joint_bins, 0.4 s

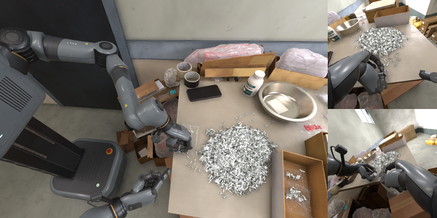R joints 62 72 -86 95 -126 -13 -75, 592 -90 54, 10 92 -37, 99 -11 0, 0, tips 35 77 95, 29 107 123, 6 40 65, -13 38 60. L joints 62 35 -69 85 44 -62 92, 681 2 16, -4 -36 -93, -95 -27 15, 0, tips 18 -34 107, 25 -54 109, 6 -45 64, -14 -43 56. Torso joints 520. Camera 687 -201 605, -13 56 -82, 99 13 -7

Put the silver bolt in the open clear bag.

128 128 128 128 128 128 128 0 128 128 128 128 128 128 128 128 128 128 128 128 140 115 112 118 114 101 127 0 128 128 128 128 128 128 128 128 128 128 128 128 128
